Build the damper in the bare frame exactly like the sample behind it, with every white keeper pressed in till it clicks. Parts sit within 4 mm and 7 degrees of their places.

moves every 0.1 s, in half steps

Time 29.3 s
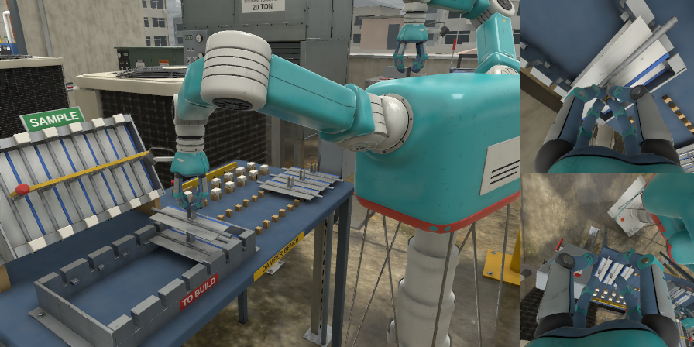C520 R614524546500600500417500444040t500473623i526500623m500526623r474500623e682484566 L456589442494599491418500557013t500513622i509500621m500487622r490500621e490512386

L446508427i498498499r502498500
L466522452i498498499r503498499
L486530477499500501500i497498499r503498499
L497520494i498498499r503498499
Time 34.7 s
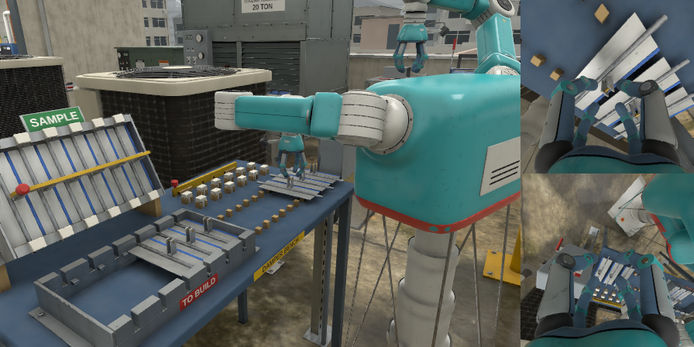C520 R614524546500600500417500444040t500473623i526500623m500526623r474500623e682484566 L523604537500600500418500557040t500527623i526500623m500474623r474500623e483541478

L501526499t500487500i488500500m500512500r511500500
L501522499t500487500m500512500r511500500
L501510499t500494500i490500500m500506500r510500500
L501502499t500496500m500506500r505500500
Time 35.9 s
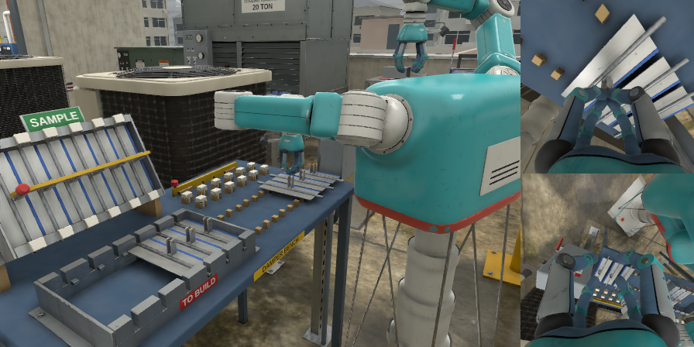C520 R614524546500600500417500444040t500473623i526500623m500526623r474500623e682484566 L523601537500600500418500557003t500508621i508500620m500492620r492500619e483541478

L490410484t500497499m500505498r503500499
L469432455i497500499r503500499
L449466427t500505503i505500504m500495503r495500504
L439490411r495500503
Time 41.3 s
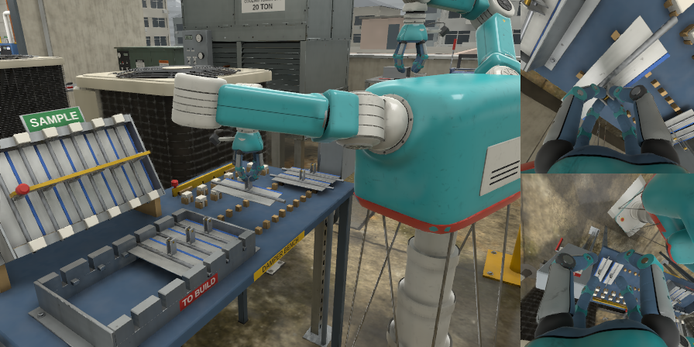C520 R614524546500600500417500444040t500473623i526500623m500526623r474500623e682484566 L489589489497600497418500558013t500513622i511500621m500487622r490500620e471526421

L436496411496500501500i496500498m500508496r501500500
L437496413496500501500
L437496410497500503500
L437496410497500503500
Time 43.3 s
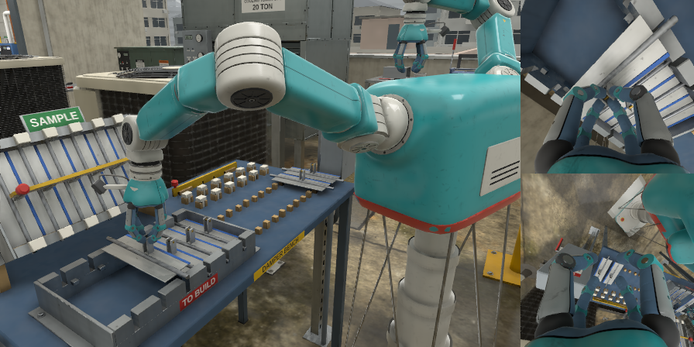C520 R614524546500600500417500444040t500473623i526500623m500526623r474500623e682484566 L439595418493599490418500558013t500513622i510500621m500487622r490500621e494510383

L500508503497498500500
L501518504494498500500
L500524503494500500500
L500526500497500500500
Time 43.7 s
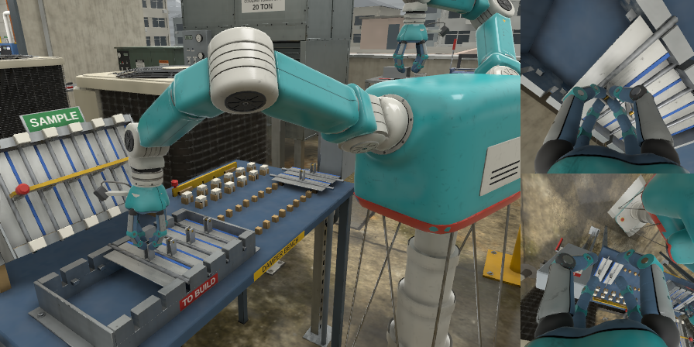C520 R614524546500600500417500444040t500473623i526500623m500526623r474500623e682484566 L439600419493599487418502557013t500513622i510500621m500487622r490500620e492511385

L500524500
L501520499
L501512499
hold
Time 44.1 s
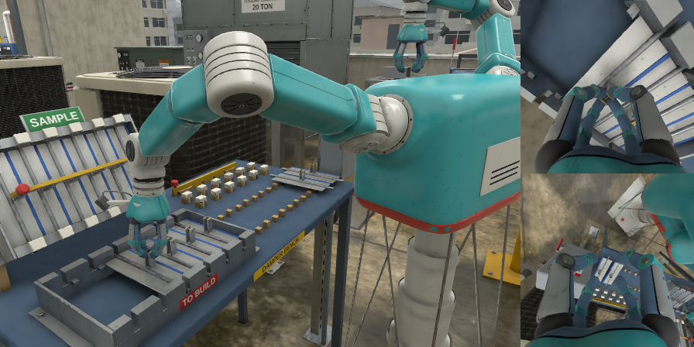C520 R614524546500600500417500444040t500473623i526500623m500526623r474500623e682484566 L439604419493599487418502557013t500513622i510500621m500487622r490500620e490513386

hold
hold
hold
Lt500496498m501507496r501500499
L500500500t500499500i499500500m500502499r501500500
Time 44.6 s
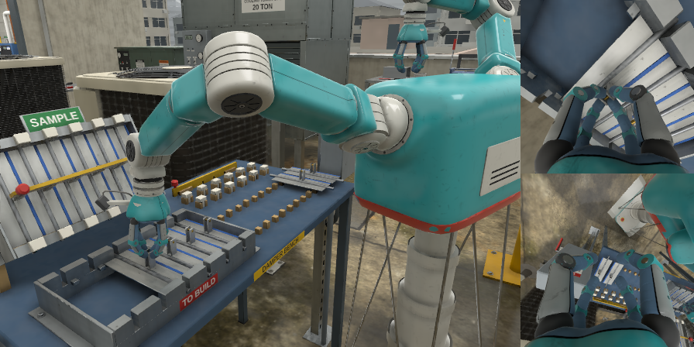C520 R614524546500600500417500444040t500473623i526500623m500526623r474500623e682484566 L439604419493599487418502557013t500513622i510500621m500487622r490500620e490513386

Lt500501500i501500500m500499500r499500500
L500494500t500502500i503500500m500498500r498500500
L503474500t500503499i504500500m500497500r496500500
L507452507t500504500i505500500m500496500r495500500
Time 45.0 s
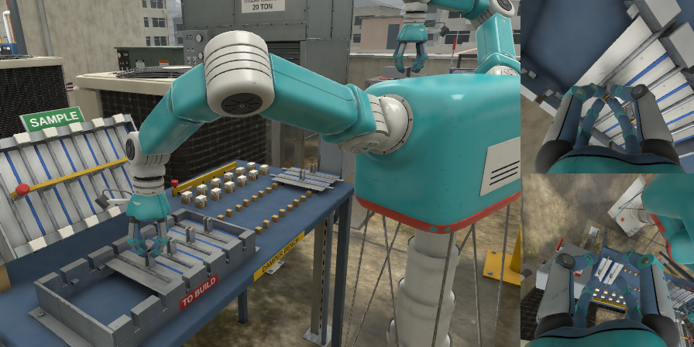C520 R614524546500600500417500444040t500473623i526500623m500526623r474500623e682484566 L439602419493599487418502557017t500515622i513500621m500485622r488500620e491512385

L526452534t500510501i512500501m500490501r488500502
L547464563t500509501i512500501m500490501r488500502
L558482580501500499500t500507500i509500501r490500502
L561494586i505500501r494500501
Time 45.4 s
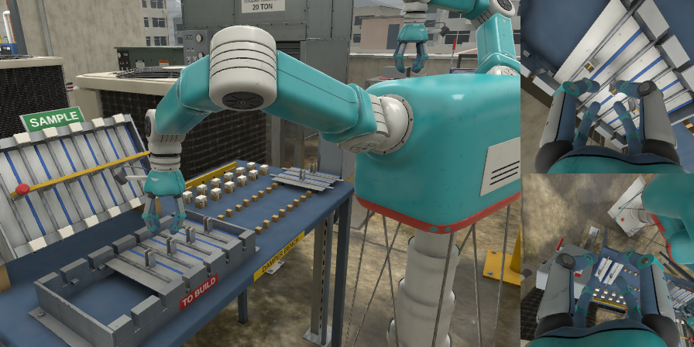C520 R614524546500600500417500444040t500473623i526500623m500526623r474500623e682484566 L446595429493599487418501557035t500524623i523500622m500476623r478500622e491511385

L565498587503500497500
L565498587
L564498586503500497500
L563498587504500499500i501500500
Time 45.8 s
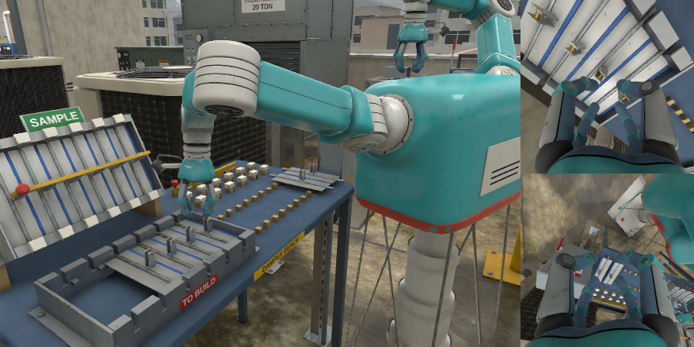C520 R614524546500600500417500444040t500473623i526500623m500526623r474500623e682484566 L460595448494599489418502557039t500526623i526500623m500474623r474500623e485515392

L564496589504500499500
L565498587e458530565
L564498586503500497500e461526574
L563496587
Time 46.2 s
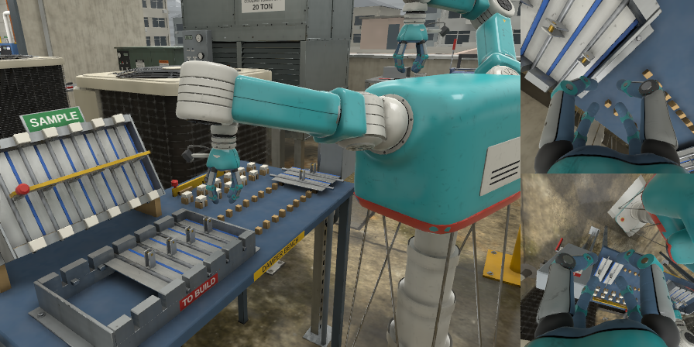C520 R614524546500600500417500444040t500473623i526500623m500526623r474500623e682484566 L476595470495600491418501557039t500526623i527500623m500474623r474500623e476522405

L564498586503500497500
L565498587504500499500
L564498589504500499500
L563498587504500499500
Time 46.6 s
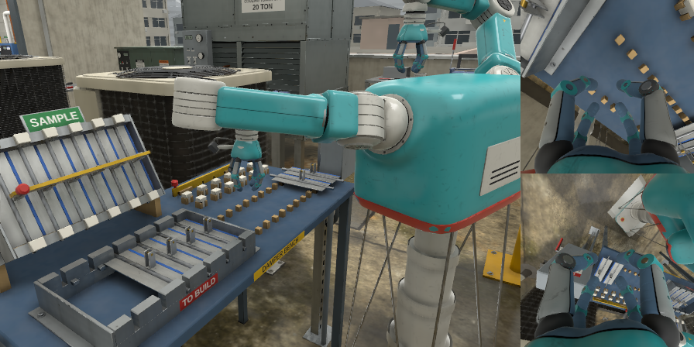C520 R614524546500600500417500444040t500473623i526500623m500526623r474500623e682484566 L490595490496600494418501557039t500526623i527500623m500474623r474500623e470529426

L564498586e498518605
L564496586503500497500
L564496586503500497500
L564498586504500499500
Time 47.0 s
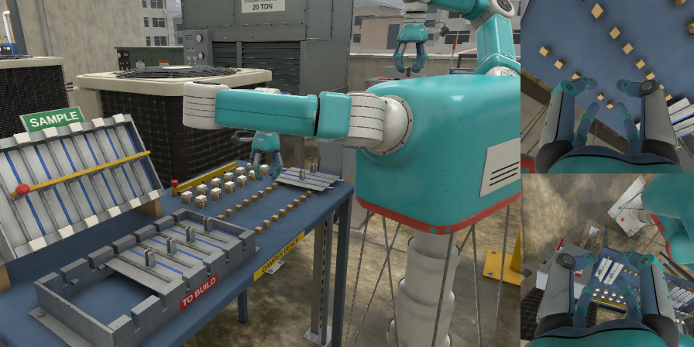C520 R614524546500600500417500444040t500473623i526500623m500526623r474500623e682485566 L504595510498600495418501557039t500526623i527500623m500474623r474500623e471533449

L564498586504500499500
L565496587504500499500
L564496589504500499500
L563498587
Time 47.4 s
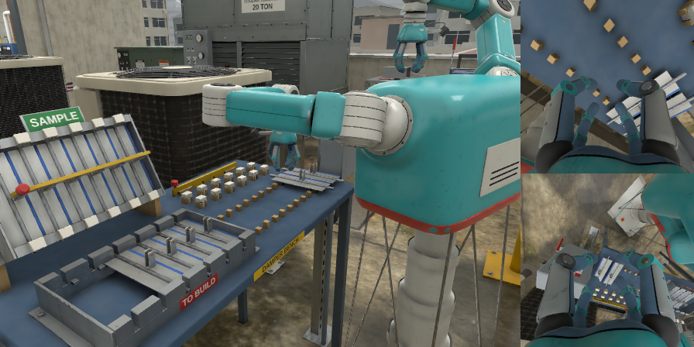C520 R614524546500600500417500444040t500473623i526500623m500526623r474500623e682485566 L518595529499600498418500557039t500526623i527500623m500474623r474500623e478536470

L564498586504500499500
L563500585
L558512578
L550526566501500499500
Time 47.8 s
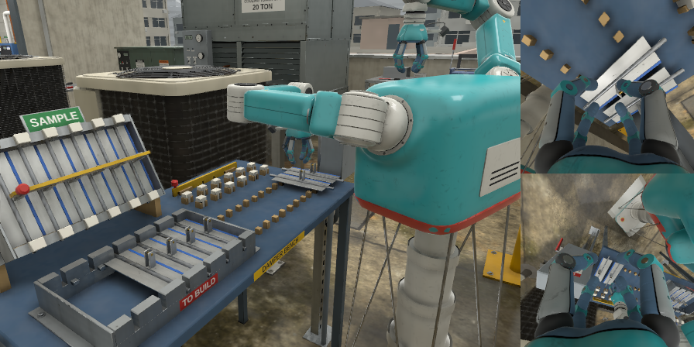C520 R614524546500600500417500444040t500473623i526500623m500526623r474500623e682485566 L530595546499600499418500557039t500526623i527500623m500474623r474500623e491538488

L531536542
L513538516
L501522501
L501504499
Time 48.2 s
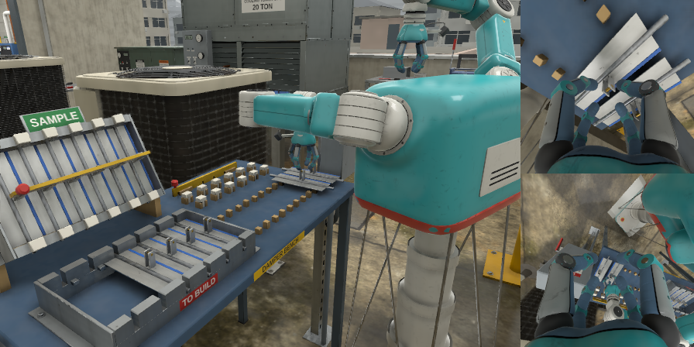C520 R614524546500600500417500444040t500473623i526500623m500526623r474500623e682485566 L535604554500600499418500557039t500526623i527500623m500474623r474500623e497543493

hold
hold
L500514500t500497500i496500500m500504500r503500500
L500528500t500489500i488500500m500512500r511500500
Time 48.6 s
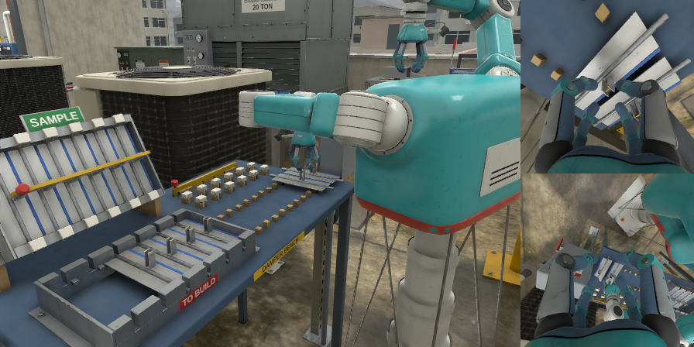C520 R614524546500600500417500444040t500473623i526500623m500526623r474500623e682485566 L535605554500600500418500557038t500526623i526500623m500474623r474500623e497543493

L501524499t500489500r511500500
L500510500t500493500i493500500m500506500r507500500
L500502500t500496498i493500497m500507497r507500497
Lt500493497i490500495m500511495r510500495
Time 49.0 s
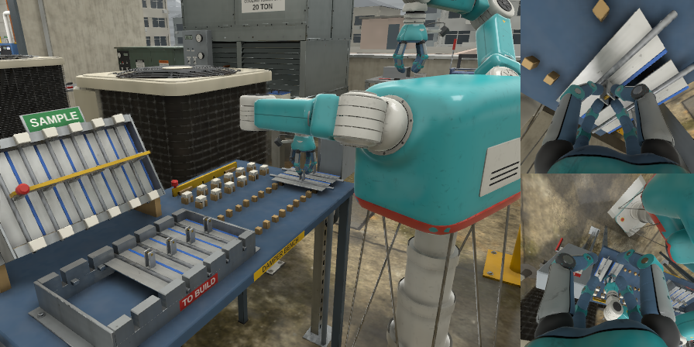C520 R614524546500600500417500444040t500473623i526500623m500526623r474500623e682485566 L535609554500600500418500557018t500516623i516500623m500484623r484500623e497546493

Li490500496r509500496
Li494500498
Lr503500499
Lm500509496
Lt500495498r503500499
L500492497
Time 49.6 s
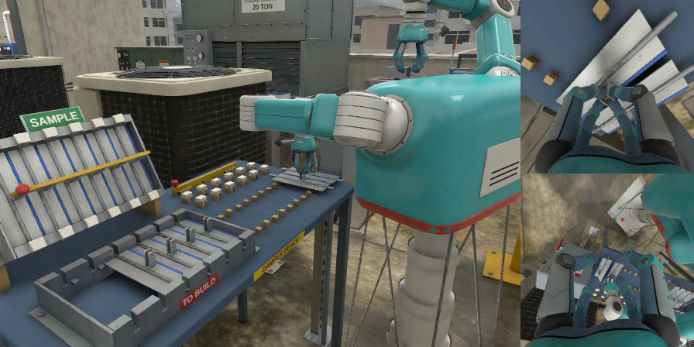C520 R614524546500600500417500444040t500473623i526500623m500526623r474500623e682485566 L535609554500600500418500557013t500514622i510500621m500487622r490500620e497546493

L500472497
L501446499
L499420496
L493406484
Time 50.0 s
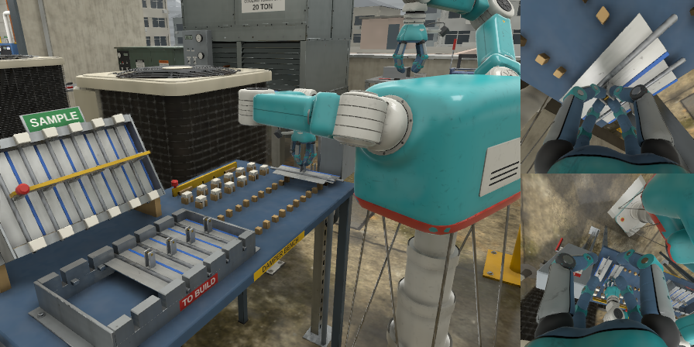C520 R614524546500600500417500444040t500473623i526500623m500526623r474500623e682485566 L535599554500600500418500557013t500513622i510500621m500487622r490500620e496540493

L472428455
L449464427
L437488413
L437494410
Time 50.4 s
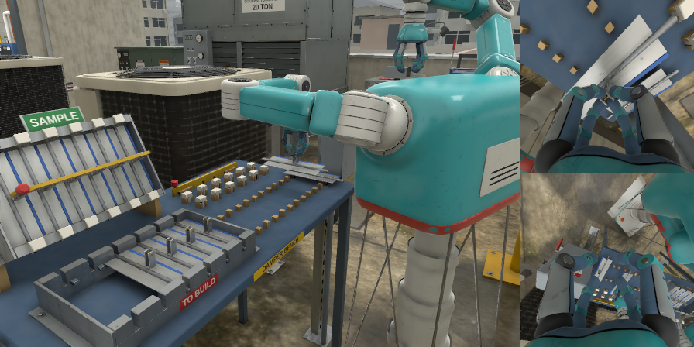C520 R614524546500600500417500444040t500473623i526500623m500526623r474500623e682485566 L525589541500600500418500557013t500513622i510500621m500487622r490500620e485535480

L440496410499502501500
L440496410
L437498410497500503500e460482407
L437498410
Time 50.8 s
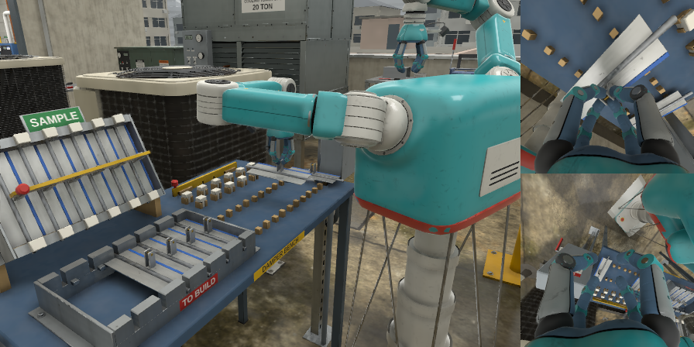C520 R614524546500600500417500444040t500473623i526500623m500526623r474500623e682485566 L512589521499600499418500558013t500513622i510500621m500487622r490500620e474533460

L439496411
L439496411496500501500
L437496413
L439496411
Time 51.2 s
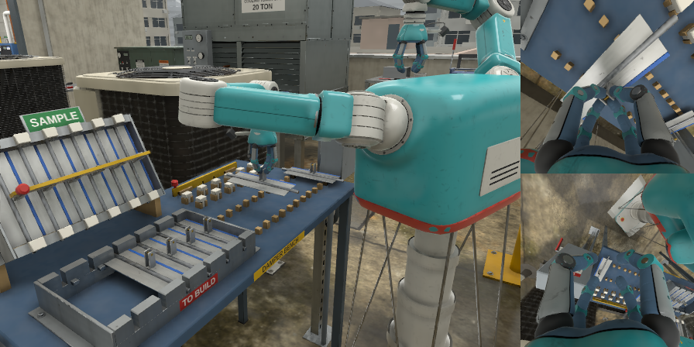C520 R614524546500600500417500444040t500473623i526500623m500526623r474500623e682484566 L498589501498600498418500557013t500513622i510500621m500487622r490500620e469529437

L437496410497500503500
L437496410
L439498411496500501500
L439498411496500501500
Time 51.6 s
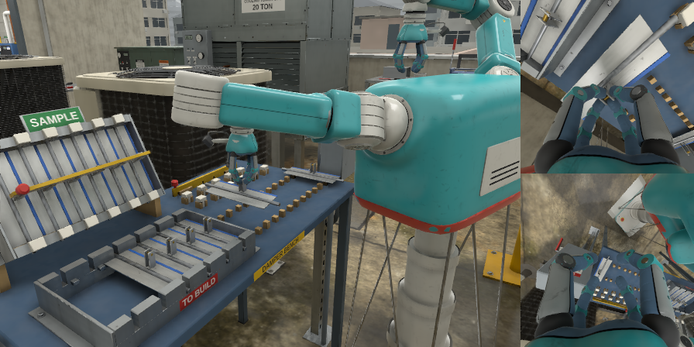C520 R614524546500600500417500444040t500473623i526500623m500526623r474500623e682484566 L484589481497600496418500557013t500513622i510500621m500487622r490500620e473524413

L437496413497500503500
L439496411
L439496411497500503500
L436496411t500494497i497499498r502499499
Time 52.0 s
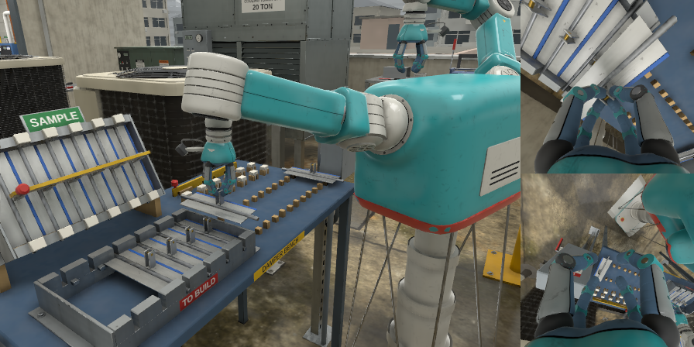C520 R614524546500600500417500444040t500473623i526500623m500526623r474500623e682484566 L470589462496600494418500557013t500513622i510500621m500487622r490500620e482517395

L437496413497500503500
L439496411
L439496411499500501500
L436498411497500503500e531484472
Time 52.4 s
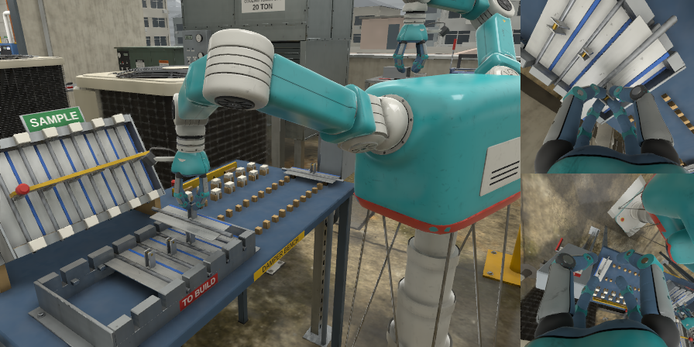C520 R614524546500600500417500444040t500473623i526500623m500526623r474500623e682484566 L457589442495600493418500557013t500513622i510500621m500487622r490500620e491510386

L437498413i497499499m500510495r501499500e524492476
L437496413497500503500
L437496413
L439498411i497499499r502499499
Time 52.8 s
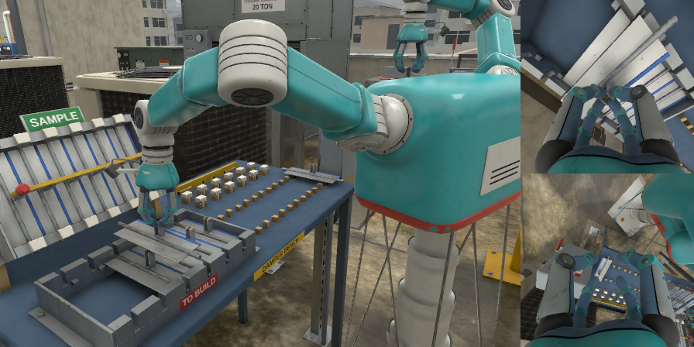C520 R614524546500600500417500444040t500473623i526500623m500526623r474500623e682484566 L443589422493599491418500557013t500513622i510500621m500487622r490500621e496509382

L440502415499500501500
L446508424i497499498r502499499
L466520452i497499498r501499499
L486530477i497499498r501499499
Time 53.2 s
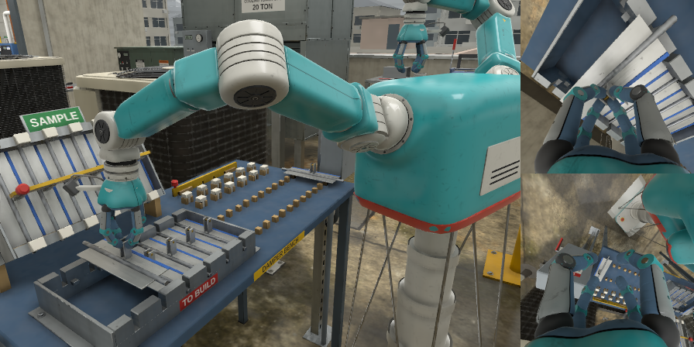C520 R614524546500600500417500444040t500473623i526500623m500526623r474500623e682484566 L432592407493599490418500557013t500513622i510500621m500487622r490500620e495509382

L496520493i498499499r502499499
Li497499499r501499500
Li497499499r501499500
Li497498499r501499500
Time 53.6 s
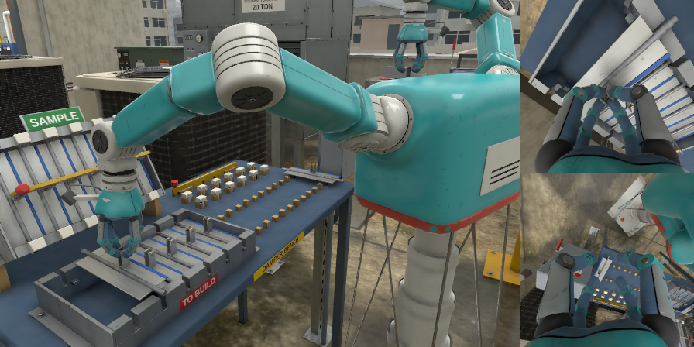C520 R614524546500600500417500444040t500473623i526500623m500526623r474500623e682484566 L431595406493599490418500557013t500513622i510500621m500487622r490500620e494510383

L501498501499500501500i497498499r502498500
L501508504493500501500i497498498r502498499
L503518506487502504500i497498498r502498499
L501524504i497498498r501498499
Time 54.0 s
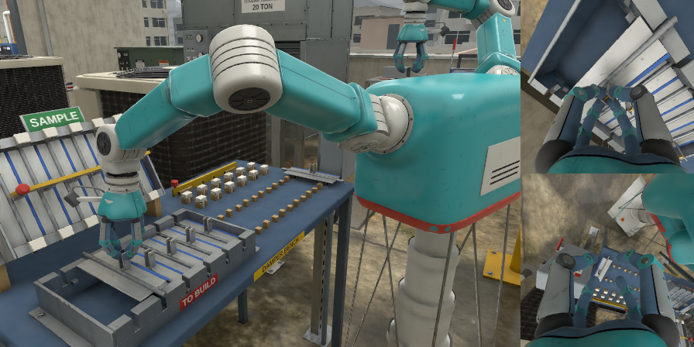C520 R614524546500600500417500444040t500473623i526500623m500526623r474500623e682484566 L431597407491599485418501558013t500513622i510500621m500487622r491500620e492511384

L501526501496500501500i497498499r501498500
L500526500i497498499r501498500
L501524499i497498499r501498500
L501512499i497498498r502498499
